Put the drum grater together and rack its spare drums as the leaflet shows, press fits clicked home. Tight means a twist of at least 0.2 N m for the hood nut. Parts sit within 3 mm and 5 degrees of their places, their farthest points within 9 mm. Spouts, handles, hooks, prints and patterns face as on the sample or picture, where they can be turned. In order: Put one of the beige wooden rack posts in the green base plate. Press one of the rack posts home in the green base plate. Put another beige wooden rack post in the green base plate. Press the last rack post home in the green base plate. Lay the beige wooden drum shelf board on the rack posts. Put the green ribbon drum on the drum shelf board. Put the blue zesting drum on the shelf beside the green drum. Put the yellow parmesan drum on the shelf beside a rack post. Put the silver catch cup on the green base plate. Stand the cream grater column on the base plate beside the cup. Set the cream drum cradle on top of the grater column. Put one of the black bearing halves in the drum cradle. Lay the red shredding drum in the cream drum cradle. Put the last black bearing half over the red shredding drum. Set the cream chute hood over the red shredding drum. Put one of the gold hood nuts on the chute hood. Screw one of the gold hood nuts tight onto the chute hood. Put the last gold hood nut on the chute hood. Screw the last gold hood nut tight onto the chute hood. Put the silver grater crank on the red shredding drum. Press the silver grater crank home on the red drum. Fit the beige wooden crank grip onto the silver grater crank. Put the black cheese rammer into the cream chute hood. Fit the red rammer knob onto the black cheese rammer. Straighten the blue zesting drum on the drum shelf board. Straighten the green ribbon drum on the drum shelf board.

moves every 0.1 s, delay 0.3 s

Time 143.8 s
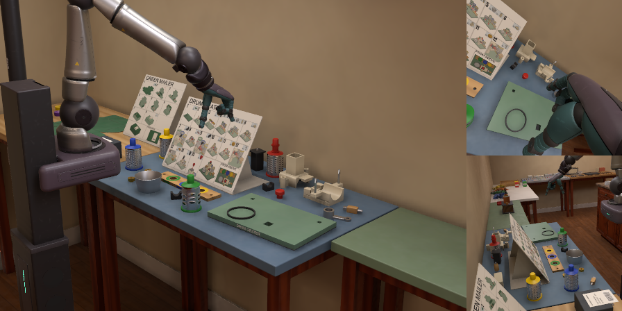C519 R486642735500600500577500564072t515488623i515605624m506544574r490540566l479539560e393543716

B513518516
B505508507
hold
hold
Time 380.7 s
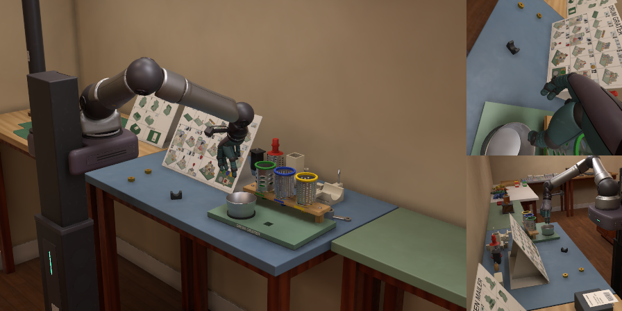C519 R494684741513599497462508592061t515510624i524586625m506587625r490540565l479539559e436590674

R471462545499511491500e477467514
R474464542499510491500e480471514
R477470537500509492500e483476513
R482477528500507494500e486480513
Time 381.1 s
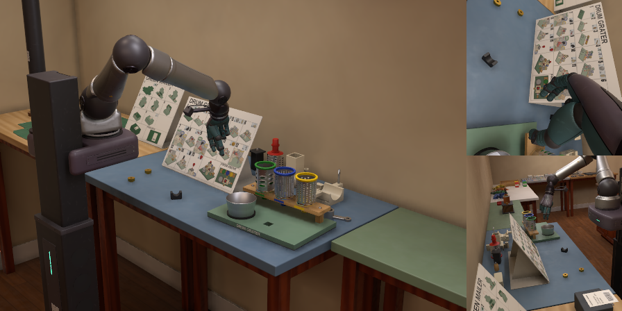C519 R486671756523597494476512596060t515510624i524584625m506585625r490540566l479539560e428577678

R488485518e490484511
R493492510500502498500e495491507
Re498496503
R499499501
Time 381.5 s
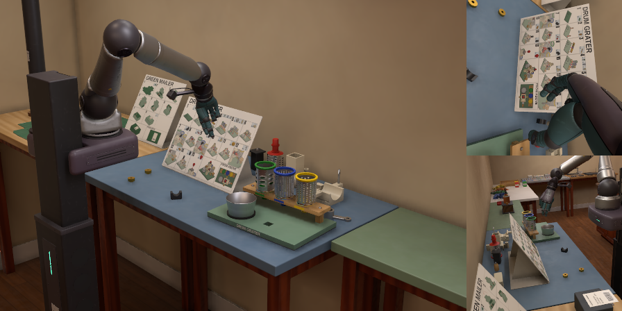C519 R479662768531595490486515598060t515509624i524584625m506585625r490540566l479539560e423569683

hold
hold
hold
hold
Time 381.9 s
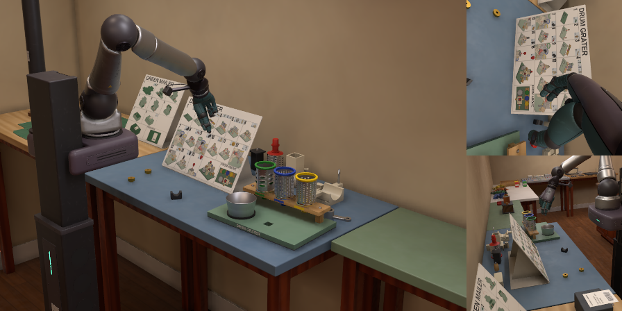C519 R478660769532594490487515598060t515509624i524584625m506585625r490540566l479539560e422568683

hold
hold
R500500500
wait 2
B503500500
R499500500 B514500500
B530500500
B543500500
B547501500
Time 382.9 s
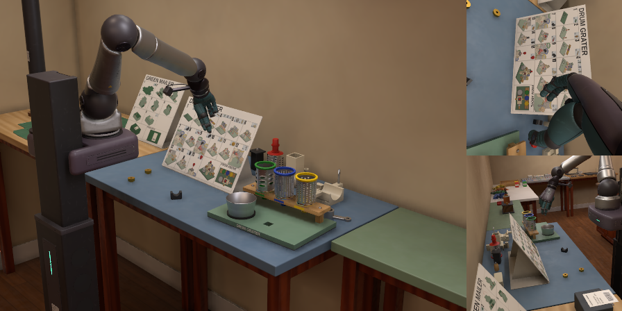C519 R479660770532594490487515598060t515509624i524584625m506585625r490540566l479539560e424568685

B541501500
B527500500
hold
hold
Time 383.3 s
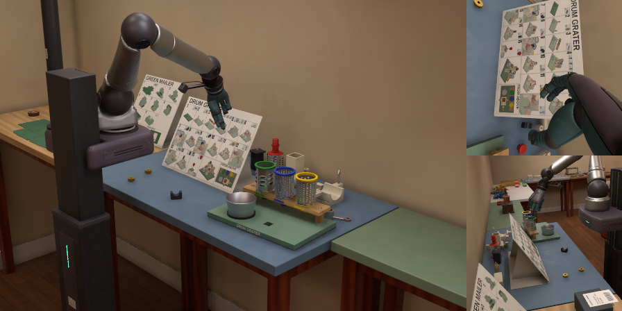C519 R493661784531594490487515598060t515509624i524584625m506585625r490540566l479539560e437568698

hold
hold
hold
hold
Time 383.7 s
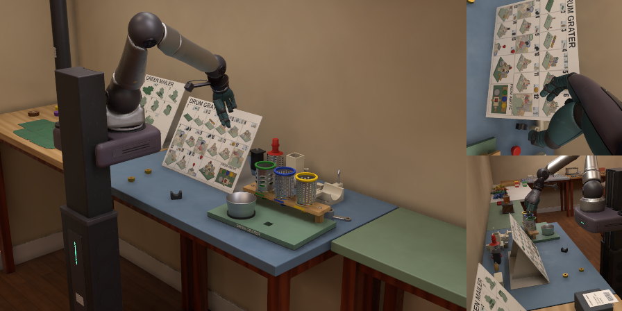C519 R493660784532594490487515598060t515509624i524584625m506585625r490540566l479539560e438568699

hold
hold
hold
hold
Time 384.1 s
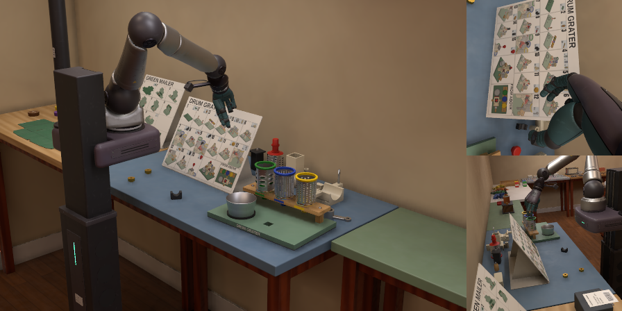C519 R494661785532594490487515598060t515509624i524584625m506585625r490540566l479539560e438568699

R499501501499499500500
R499502502498497499500
R499503503497494498500
R499504503496491498500e507498506
R498505504495488497500e509498508
R498506506494486497500e511496511
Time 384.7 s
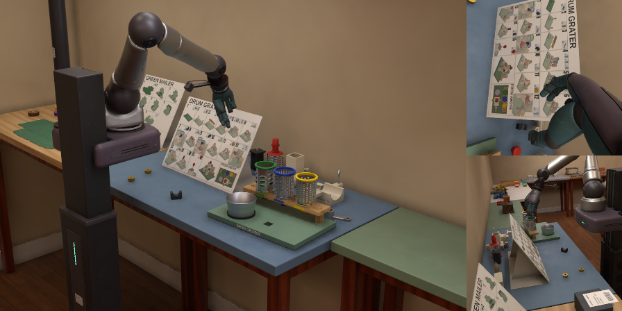C519 R494661785532594489486516598060t515509624i524584625m506585625r490540566l479539560e439568700

R498508507493483496500e514496513
R498509508492480495500e516496516
R497509509491478495500e517495518
R497510510490475494500e518495521
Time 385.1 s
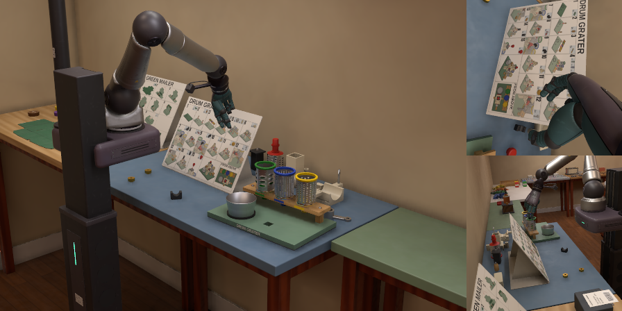C519 R494663786537592488473522594060t515509624i524584625m506585625r490540566l479539560e443567703

R496510511489473494500e518494524
R497510512489470494500e519494527
R497510513488467493500e518494529
R497510514488465493500e518493532
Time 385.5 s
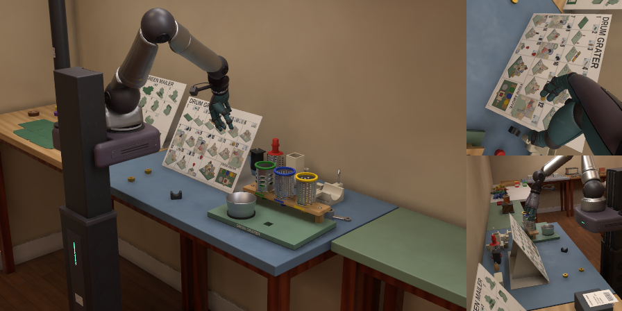C519 R493666789545589489453534581060t515509624i524584625m506585625r490540566l479539560e449566709

R496509516487462493500e517493535
R496508517487460493500e516492537
R496507518486458493500e514493540
R496506519486456493500e512492542
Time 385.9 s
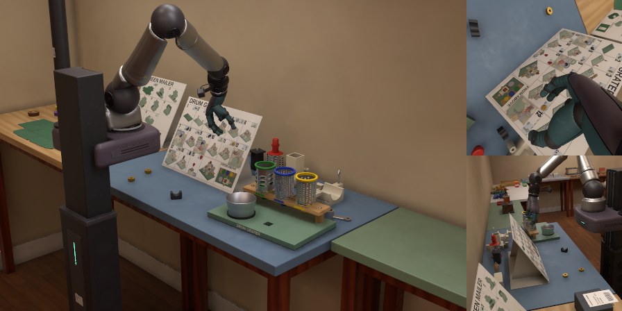C519 R493669794554584496430547553060t515509624i524584625m506585625r490540566l479539560e455563719

R495505521485454494500e509492544
R495503522485453494500e506492545
R494501524485451495500e503492546
R493499525484450495500e499491546
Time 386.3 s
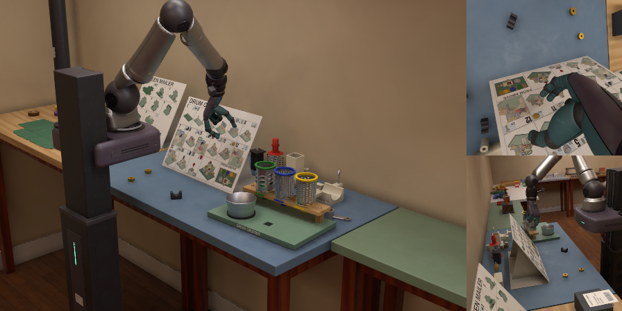C519 R492672801559580511419558508060t515509624i524584625m506585625r490540566l479539560e459561733

R492497526484449496500e495491547
R490496527483449496500e492492547
R489493528483448497500e488492546
R487491529482448497500e484492544
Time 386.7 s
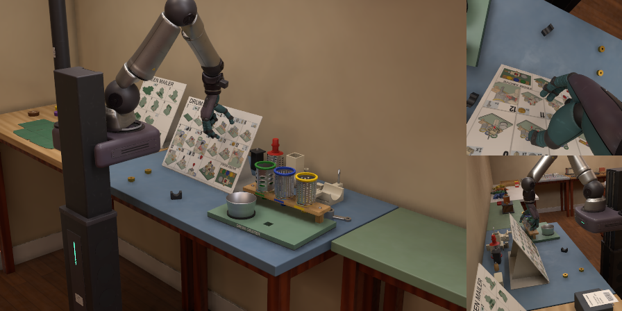C519 R490672809552580529433559455060t515509624i524584625m506585625r490540566l479539560e459558748

R486488530481448498500e480492543
R484486530480448498500e478492541
R482484530479449498500e475492538
R480482529479449498500e472492535
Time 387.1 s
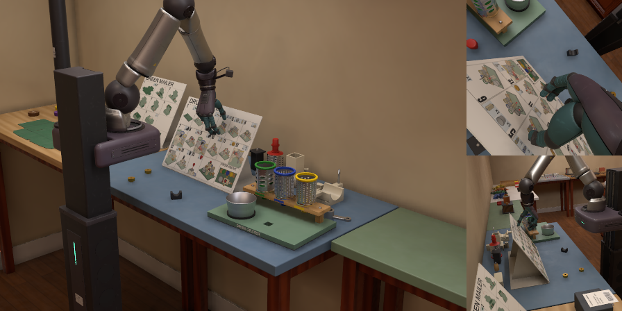C519 R486671819535585538475548416060t515509624i524584625m506585625r490540566l479539560e455555762

R478479528478451499500e469492531
R476477527477452499500e468493527
R475475525476454499500e467493524
R474473524476455499500e466494520
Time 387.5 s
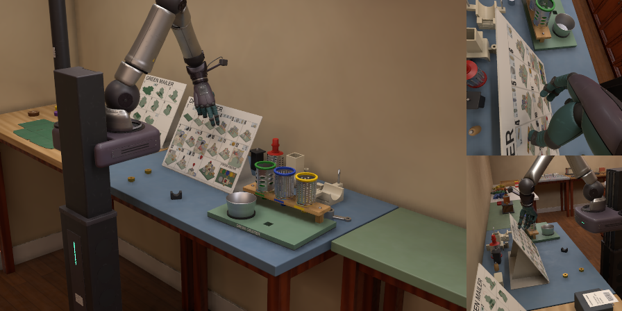C519 R480666829515594532529526408060t515509624i524584625m506585625r490540566l479539560e446553774

R473471522476457499500e465493517
R471470520476459499500e466494513
R470468519476461498500e466494510
R470467517476463498500e467495506
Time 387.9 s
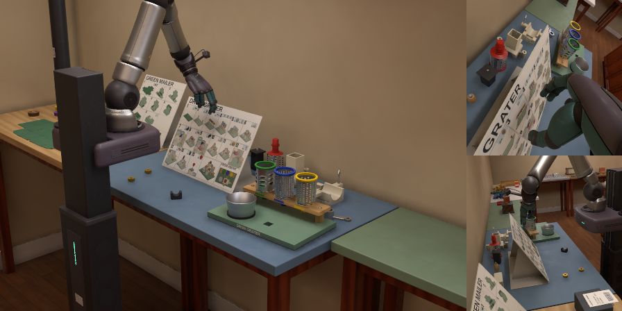C519 R472658837505599510572504431060t515509624i524584625m506585625r490540566l479539560e435551781

R469466515476465497500e468495503
R469465512476467497500e470495500
R469465509476469497500e472495498
R470465508477471497500e474495496
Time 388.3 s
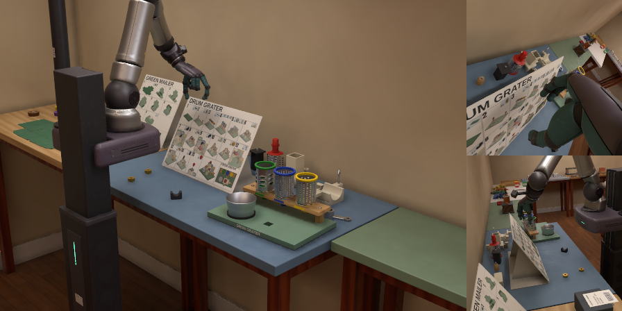C519 R462648843507599485595489470060t515509624i524584625m506585625r490540566l479539560e424549784

R470466506478473497500e475496494
R471466504479475497500e477496493
R472467502479477497500e479497492
R473468500480479497500e482497492
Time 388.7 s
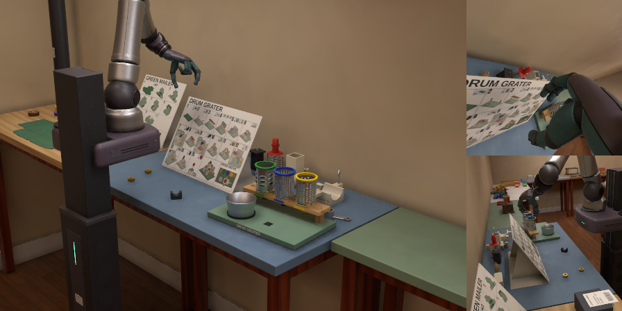C519 R452636846519591464598483509060t515509624i524584625m506585625r490540566l479539560e415547783

R475470500481480497500e484497491
R476471498483482497500e486497491
R478473497484484497500e487498491
R480475497485486498500e489498491
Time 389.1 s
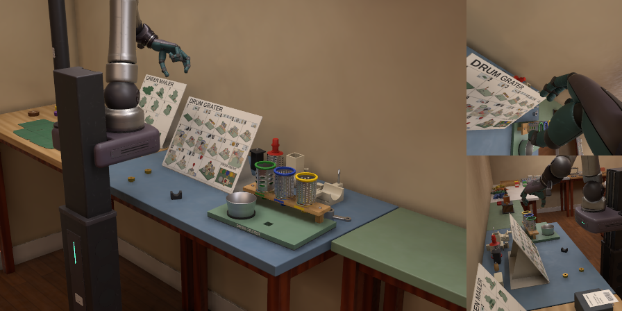C519 R444625847533580451591485538060t515509624i524584625m506585625r490540566l479539560e409546780

R482477497487487498500e491498492
R484479496488489498500e492498493
R485481496489490498500e493499493
R487484496491492498500e494499494
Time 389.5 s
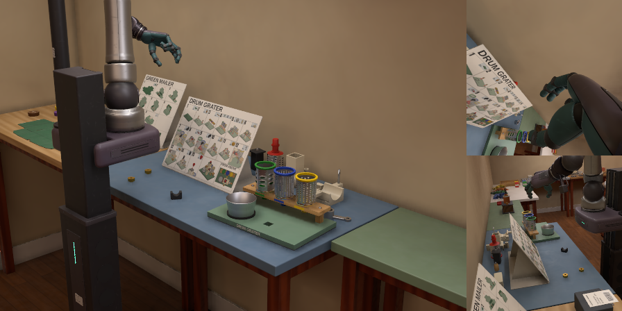C519 R437616846545569444582491556060t515509624i524584625m506585625r490540566l479539560e405545777

R490486496492493498500e496499495
R492489496494494499500e497499496
R494491497495496499500e497500497
R496494497497497499500
